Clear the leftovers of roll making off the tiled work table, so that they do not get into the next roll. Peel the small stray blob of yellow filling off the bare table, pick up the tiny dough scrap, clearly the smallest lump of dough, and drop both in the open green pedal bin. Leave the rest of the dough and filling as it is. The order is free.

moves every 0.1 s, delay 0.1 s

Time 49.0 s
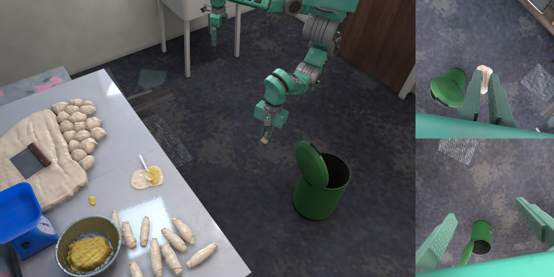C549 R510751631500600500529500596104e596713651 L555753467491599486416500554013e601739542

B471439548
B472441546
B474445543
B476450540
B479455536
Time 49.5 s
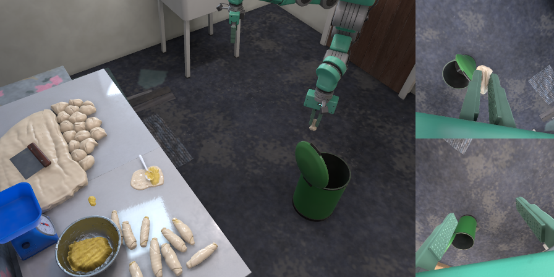C549 R530751637500600500512500599104e612713672 L602754484494599485408500539013e635739566

B482462530
B484469525
B487476520
B491483514
B495491507
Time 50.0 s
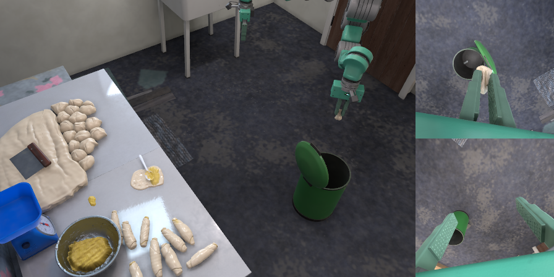C549 R541751642500600500502500600104e619713686 L628754497495599484404500530013e654739583

hold
hold
hold
hold
hold
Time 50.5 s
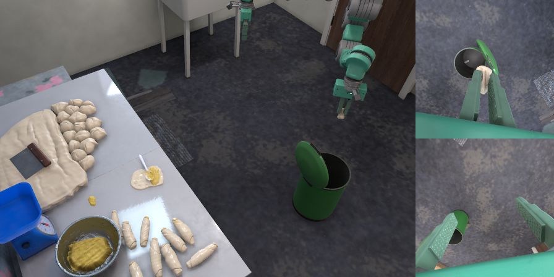C549 R541751642500600500502500600104e620713688 L629753497495599484404500529013e656739585

hold
L504512501e502505508
L508525502499499501500
L513539504498498501500
L516546503497498501500
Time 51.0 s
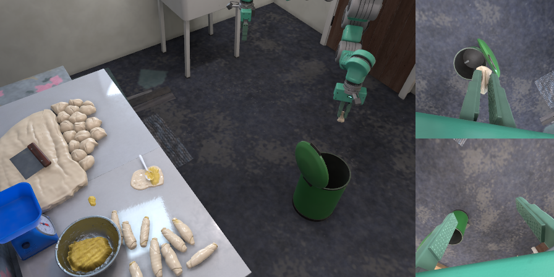C549 R541751643500600500502500600104e620713688 L633763498495598482404500528013e658745590

L518552504498497500500e507521527
L518552504498497500500
L518552505499498500500
L517550505499498500500
L517551505499497500500
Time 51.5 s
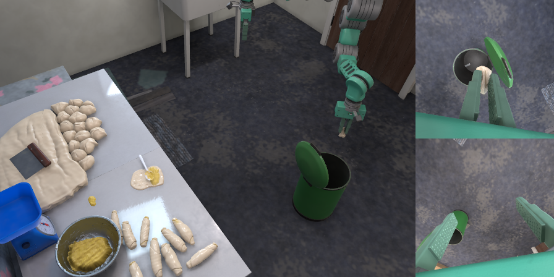C549 R541751643500600500502500600104e620714688 L641788500495598480403500524013e660753601

L517553506500497500500
L517552506501498500500
L515551506501498500500
L515552507502498499500
L514553509503498499500
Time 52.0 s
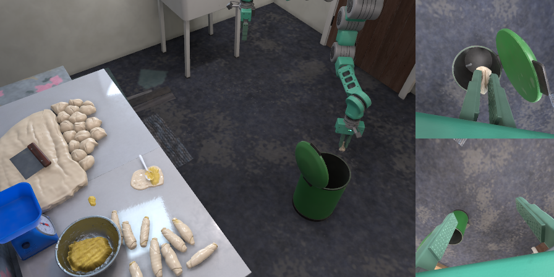C549 R541751643500600500502500600104e620714688 L650816503496598481402500519013e660757609

L513552510504499499500
L512552512504499499500
L512552514505499499500
L510551518505500499500
L509550521505500499500
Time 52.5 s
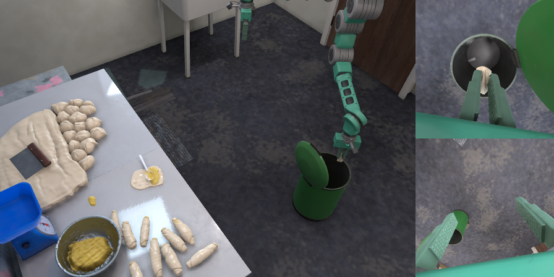C549 R541751643500600500502500600104e620714688 L657844510498599489401500517013e659760609

L508547525505500499500
L507540526505500499500
L505533524504500499500
L504524519503500499500
L502516514
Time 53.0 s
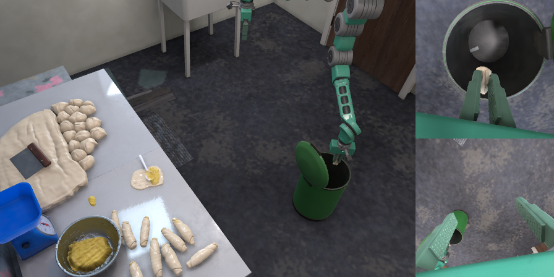C549 R541751643500600500502500600104e620714688 L660866522500600498401500517013e659762609

L501510509501500500500
L501506505501500500535
L501502501
hold
hold
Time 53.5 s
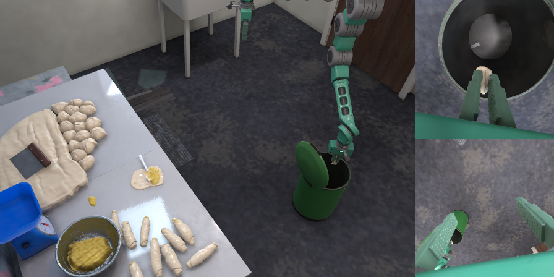C549 R541751643500600500502500600104e620714688 L661870526500600500401500517013e659763610

L500500501
hold
hold
hold
hold
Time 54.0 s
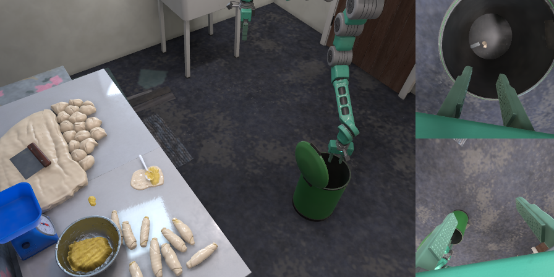C549 R541751643500600500502500600104e620714688 L661870526500600500401500517046e659762610

hold
hold
hold
L497491492499500500512
L495481483498501500500
L492469473496501501500
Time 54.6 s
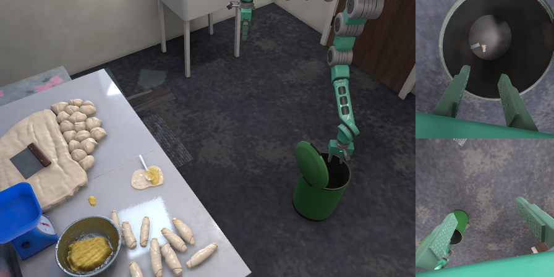C549 R541751643500600500502500600104e620714688 L660868524500600499402500517048e659762610

L490461470495501501500
L489456471494502501500
L488455475494502501500
L487453479495501501500
L487451482495501501500
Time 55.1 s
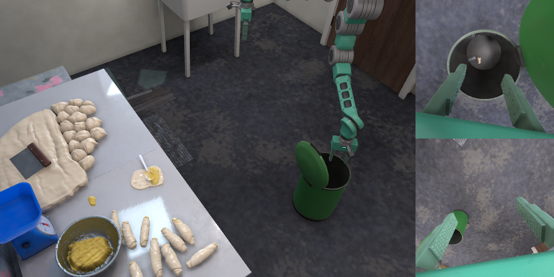C549 R541751643500600500502500600104e620714688 L655846510498599489402500520060e660761609

L486451485495501501500
L486450488496501501500
L486450490497502501500
L487449490497502501500
L486449491497502501500e501493493
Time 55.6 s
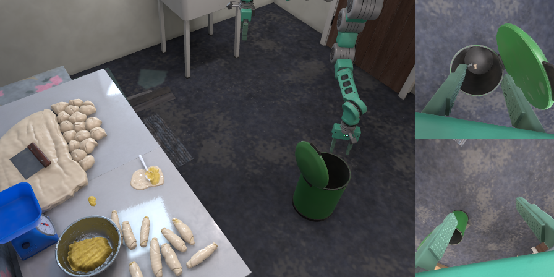C549 R541751643500600500502500600104e620714688 L647819503496598481403500523060e661759609

L486449493e500493490
Re500500500 L486451494499501501500e500493487
L486450494500502501500
L486449495500502500500
L486449495501502500500
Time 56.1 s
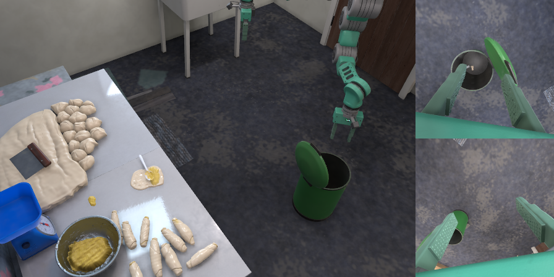C549 R541751643500600500502500600104e620713688 L640792499494597478403500526060e661756603

L486450496
L486450496502501499500
L486449496502502499500
L486451496502502500500
L489460497502501500500
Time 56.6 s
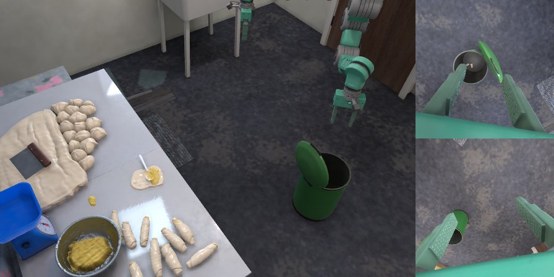C549 R541751643500600500502500600104e620713688 L632764497494598481404500529060e658749590

L492470499502500500500
L495483500
hold
hold
hold
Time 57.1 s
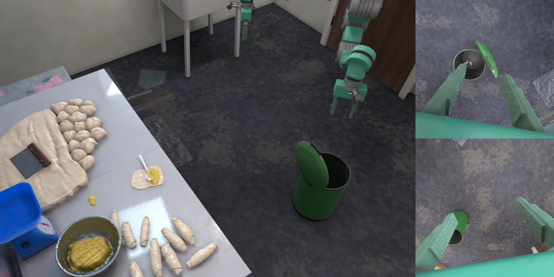C549 R541751643500600500502500600104e620713688 L629753496494598483404500529060e656741584

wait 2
B501502499
B504507495
B508514489
B512522482
B516529476
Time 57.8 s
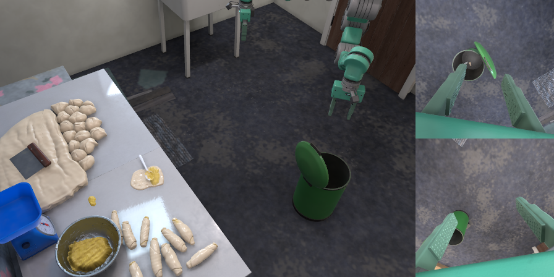C549 R540751642500600500503500600104e619713686 L625754495494598483405500530060e653741582

B520536471
B524542467
B527547463
B530551459
B532555455
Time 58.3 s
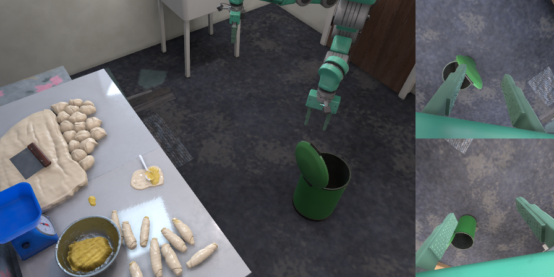C549 R527751636500600500514500599104e611714671 L596754480492598483409500541060e634741563

B534558452
B535560451
B536561450
B537562450
B536561450
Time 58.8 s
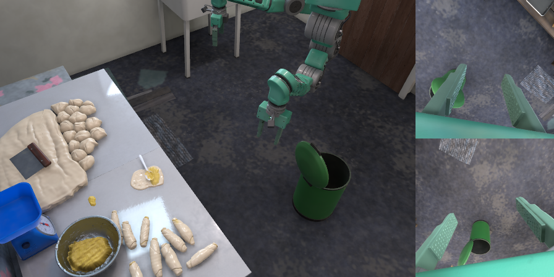C549 R506751629500600500532500595104e595714649 L546753464490598485417500556060e598741540

B535560451
B534557453
B532554456
B529550460
B526545464
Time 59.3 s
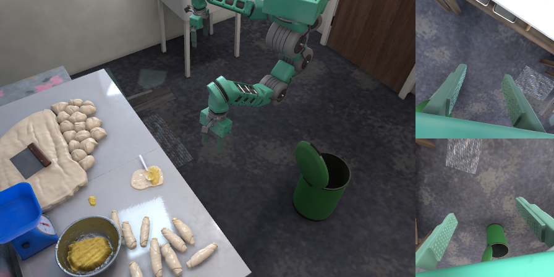C549 R484751627500600500548500588104e575714631 L494753457487598487429500570060e559741522

B522540468
B519534473
B515527478
B511519484
B506512490
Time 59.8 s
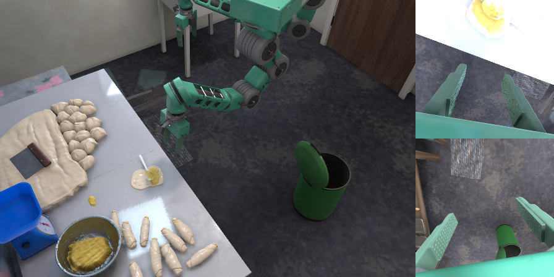C549 R469751627500600500558500582104e561713621 L460753457486598489437500578060e532741515

hold
hold
hold
hold
hold
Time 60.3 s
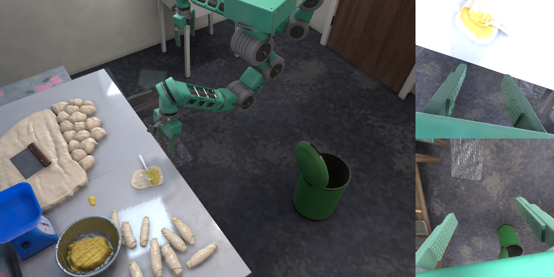C549 R468751628500600500559500581104e559713619 L456754458485598489438500579060e528741514

hold
hold
L490496492499500501500e492497494
L478491483497500503500e484493488
L465488474496500504500e475492482
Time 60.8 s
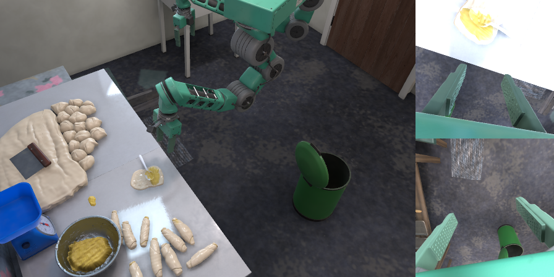C549 R468751628500600500559500581104e559713619 L454753457485598489438500579060e527741513

L458489468496501505500e469494476
L454491465496501505500e466494473
L453492465497500505500
L453494466498500503500
L455496466
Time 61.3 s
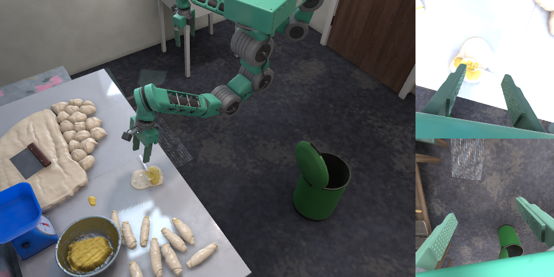C549 R468751628500600500559500581104e559714619 L433748440478596483439500579060e511736500

L455500466
L456504466500500500500
L457509468502501498500
L459514469503501497500
L464519473502500497500
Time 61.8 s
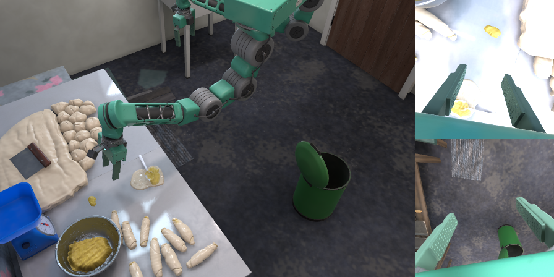C549 R468751628500600500559500581104e559714619 L409749423479597485439500579060e491725486

L471522478502500497500
L479521485502500498500
L486515489501500499500
L492510494
hold
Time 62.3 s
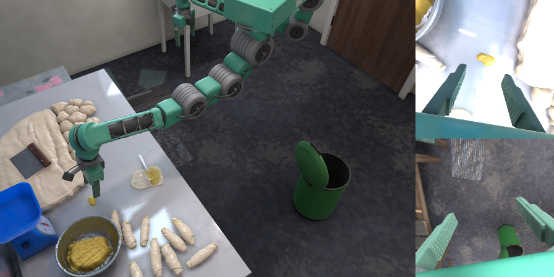C549 R468751628500600500559500581104e559714619 L395759413485598489439500579060e479712476

hold
hold
L497514498500500499500
L494527497500501499500
L495530498
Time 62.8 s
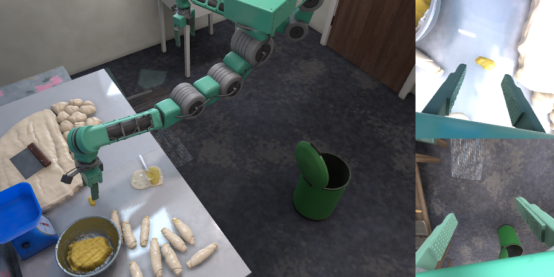C549 R468751628500600500559500581104e558714619 L394762412485598489439500579060e478711476

L496523498
L498517498
L498511498500500500488
L499506499
L499504499500500500475
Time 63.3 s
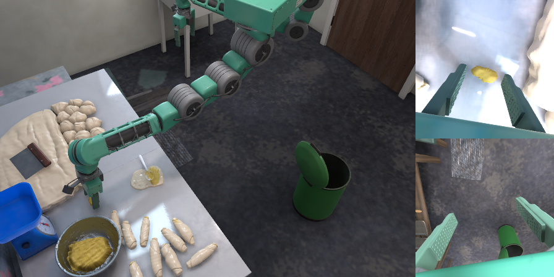C549 R468751628500600500559500581104e558714619 L392774411486598489440500580060e476711475

L500504500
L501504499500500500468
L501504499
L500503499500500500490
L499503500500500500490
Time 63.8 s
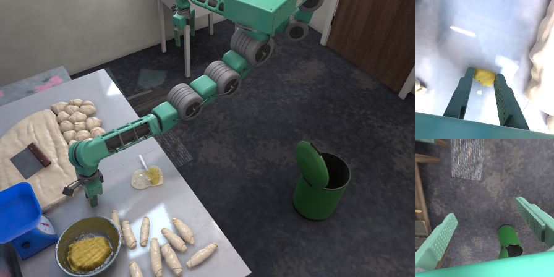C549 R468751628500600500559500581104e558714619 L392775410486598489440500580030e476712475

L500503499499500500490
L500503499499500500490
L499504501500500500490
L499504500500500500483
hold
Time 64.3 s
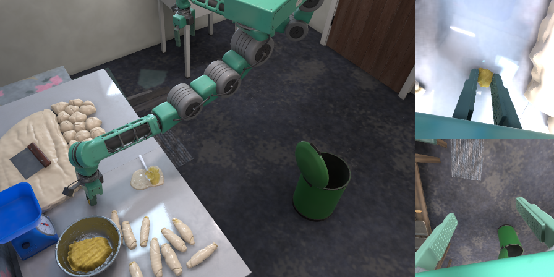C549 R468751628500600500559500581104e558714619 L391776411486598490440500580019e476711475

hold
hold
hold
L501501500500500500497
hold
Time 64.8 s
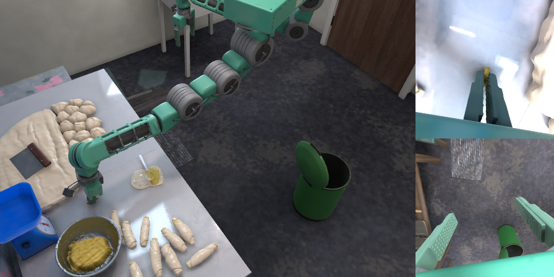C549 R468751628500600500559500581104e558714619 L391776410486598489440500580007e476711474

L501499501500500500505
L502497502
L504494503
L506492504
L508488506
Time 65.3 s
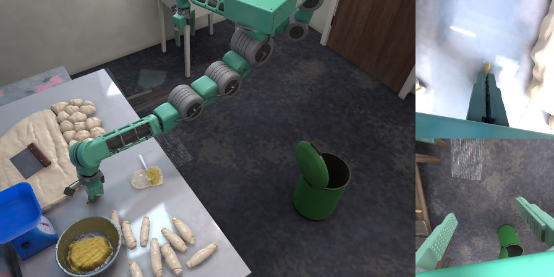C549 R468751628500600500559500581104e558714619 L393775411486598489440500580005e477713475

L510482508
L513475510
L516469512
L521467515499500500500
L524467518498500502500
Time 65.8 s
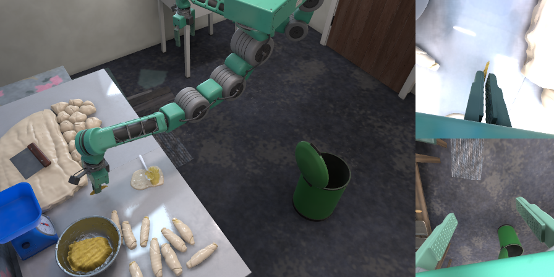C549 R468751628500600500559500581104e558714619 L399764416485598489440500580006e482720479

L530470523498500503500
L534475525497499504500
L538481527497499504500
L540488530498500503500e533520526
Re501500500 L542493531499500501500e535516527
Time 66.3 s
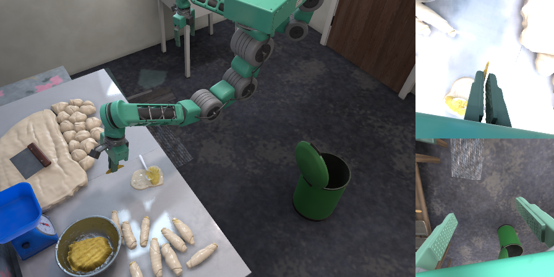C549 R468751628500600500559500581104e558714619 L415749428478596483439500580006e496731489

Re500502500 L543498531e534513526
L544502532501500498500
L544505532503499497500
L544507532504499495500
L545510532504500494500
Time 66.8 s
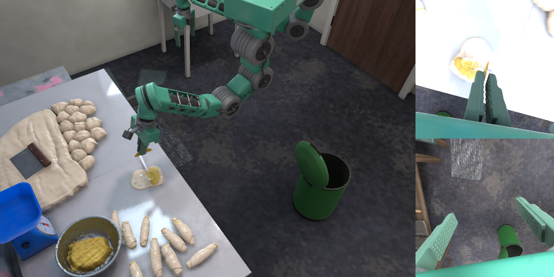C549 R468751628500600500559500581104e558714619 L438748444478596483439500579006e514739503

L540512529504500494500
L531513523504500495500
L520510515503500496500
hold
hold
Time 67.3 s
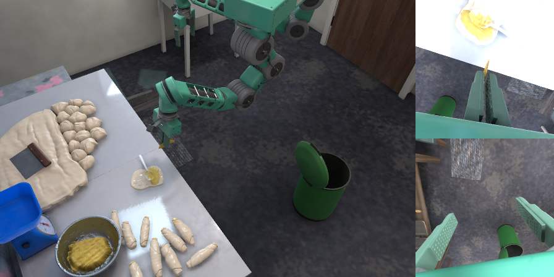C549 R468751628500600500559500581104e558714619 L456753458486598489439500579006e529740515

L500501500501500499500
hold
hold
hold
B499498501
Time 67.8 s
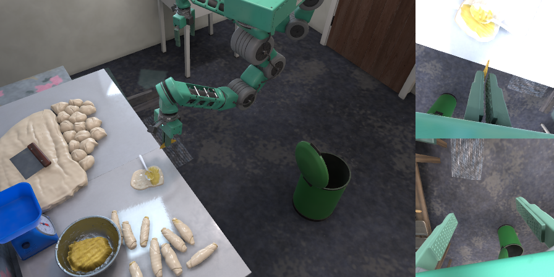C549 R468751628500600500559500581104e558714619 L457754458487599490439500579006e529739515

B496493505
B493486511
B489478517
B485471522
B482464527
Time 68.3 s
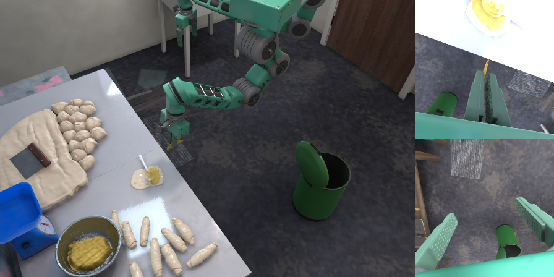C549 R471751627500600500557500582104e562714622 L465754457487599489437500577006e536739516

L501500500 B479457532
B476452535
B474448539
B473443542
B471439545
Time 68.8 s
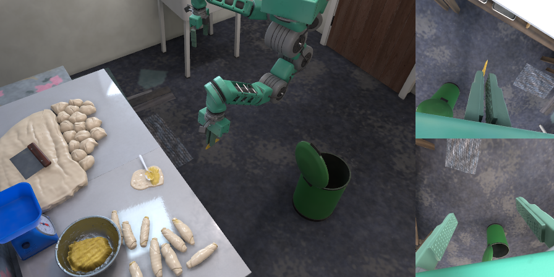C549 R488751628500600500546500589104e579714633 L502754458489599488428500569006e565739525

B470437547
B469436548
B469435548
B469435548
B470437547
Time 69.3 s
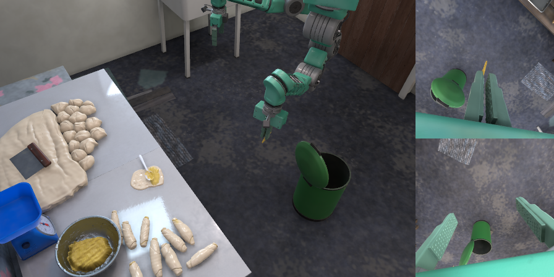C549 R511751631500600500530500595104e599714653 L554753467491599486417500556006e605739544

B471440545
B473443543
B474447540
B476452536
B479457532
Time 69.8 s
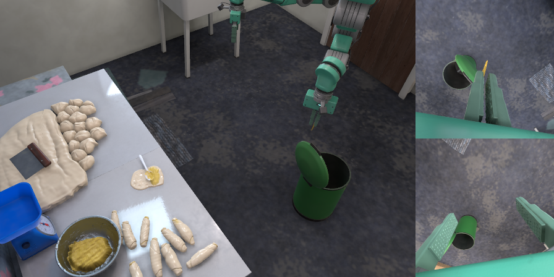C549 R533751640500600500513500599104e617714678 L605754485493599485408500540006e644739572

B482463528
B485470523
B488477517
B492485511
B496493506
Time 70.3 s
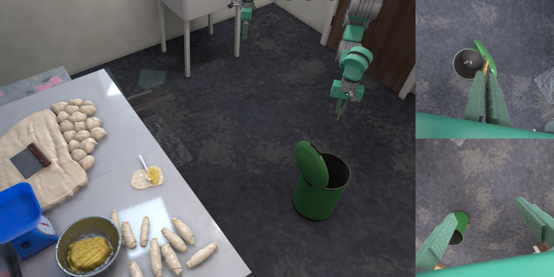C549 R543751645500600500504500600104e623714688 L628754497495599484405500532006e656739584

hold
hold
hold
hold
hold
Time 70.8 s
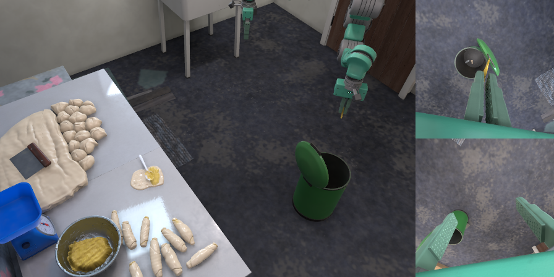C549 R544751645500600500503500600104e623714689 L630754498495599484405500531006e658739586

hold
L503511501
L506525502499499501500e504512513
L510539503498499501500
L512547504498499501500
